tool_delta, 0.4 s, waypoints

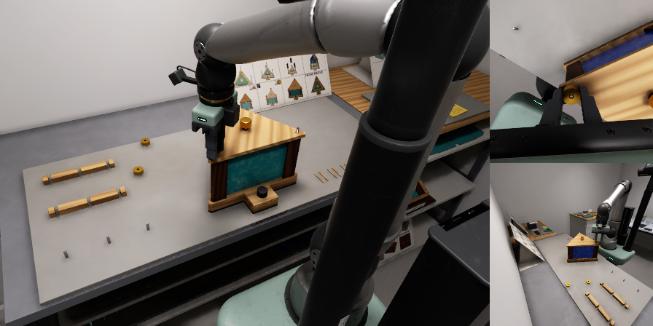R -35 471 619, 0 100 0, 38 0 93, 24. Base. Camera 660, 4 63 77, 100 -6 0

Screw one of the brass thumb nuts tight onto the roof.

R500500500501500606490 B500499500
